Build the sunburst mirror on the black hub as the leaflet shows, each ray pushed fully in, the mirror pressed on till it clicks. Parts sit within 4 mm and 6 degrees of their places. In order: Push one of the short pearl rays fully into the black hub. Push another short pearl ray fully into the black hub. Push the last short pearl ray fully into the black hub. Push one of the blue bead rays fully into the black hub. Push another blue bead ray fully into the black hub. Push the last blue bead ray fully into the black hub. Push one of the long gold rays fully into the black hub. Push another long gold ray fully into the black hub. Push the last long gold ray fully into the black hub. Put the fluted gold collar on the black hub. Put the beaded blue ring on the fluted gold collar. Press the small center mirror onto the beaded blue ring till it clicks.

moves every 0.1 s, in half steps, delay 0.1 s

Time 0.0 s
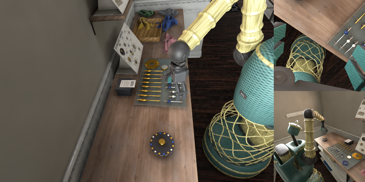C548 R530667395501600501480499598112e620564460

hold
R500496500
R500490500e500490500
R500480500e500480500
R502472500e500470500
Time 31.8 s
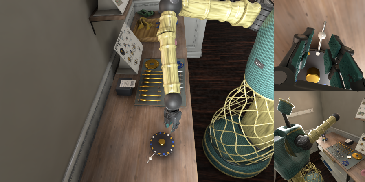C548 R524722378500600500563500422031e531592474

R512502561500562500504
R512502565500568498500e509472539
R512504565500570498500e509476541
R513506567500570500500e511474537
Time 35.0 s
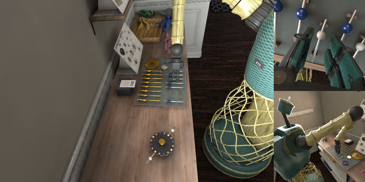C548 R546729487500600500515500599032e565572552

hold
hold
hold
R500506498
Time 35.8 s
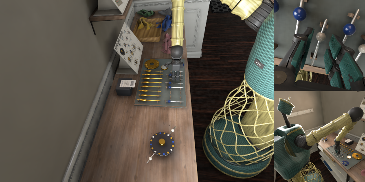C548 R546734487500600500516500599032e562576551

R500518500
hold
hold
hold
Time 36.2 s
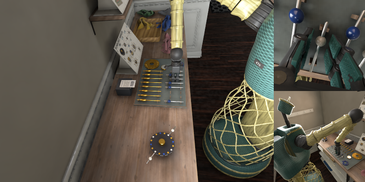C548 R546736487500600500516500599032e560578551

R500500500500500500468
hold
hold
hold
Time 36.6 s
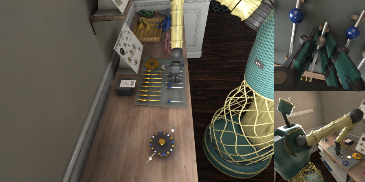C548 R546736487500600500516500599016e560578551

hold
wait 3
R500490498
R500478498
R502454498e525466507
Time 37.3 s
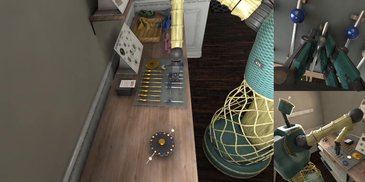C548 R546734487500600500516500599016e562576551

R497436492e533452506
R487440475502504500500e517458488
R474454455502506498500
R454476425500510498500
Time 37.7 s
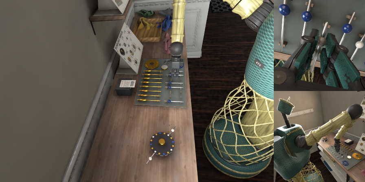C548 R543722482500600501518499598016e565567549

R439492403500514500500e441502419
R434500390500516500500e436510407
R433500384498518502500e439514405
R433500384498518502500e446518408
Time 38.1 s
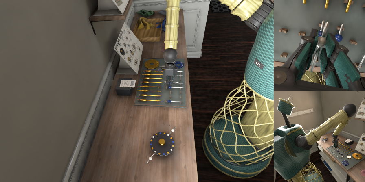C548 R531721462501600502528498596016e555568534

R431498384498518502500e452520409
R429500384498518500500e456524409
R429500384498516500500e460526410
R431500384498516502500e464528412
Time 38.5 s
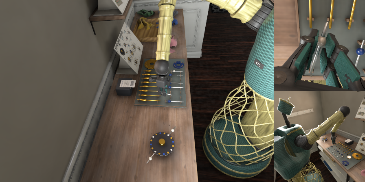C548 R513721434502600502542498591016e541574508

R429498384498518502500e466532412
R429498386498518502500e470534411
R429500386498516502500e476534410
R431500386498518502500e478542408
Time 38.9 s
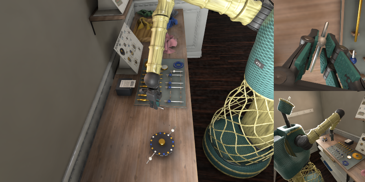C548 R498721408501600501554498584016e535582487

R431502386498518502500e482546408
R434508394500516502500e484552409
R442518407500514502500
R457536435499510504500
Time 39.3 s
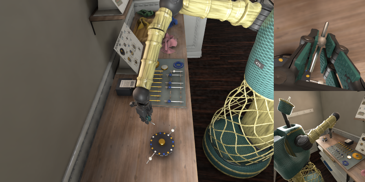C548 R484723385502600502564497577016e531593467

R473550461499506504500
R490550481
R501542492e494532487
R504526498
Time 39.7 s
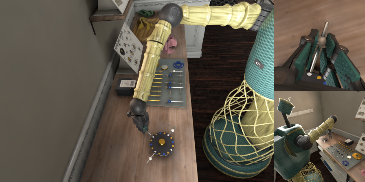C548 R481733378501600501566499575016e530602460

R506512497
hold
hold
hold
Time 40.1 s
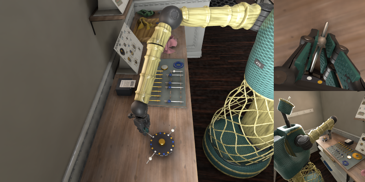C548 R482735378500600501566499575016e530603459

R502500500
R506500497
R511498493
R516498486
R522500479
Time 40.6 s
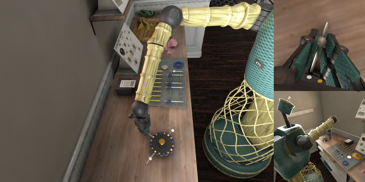C548 R483735377500600501566499575016e530602458

R525500477
R524500479
R520500483
R513500490
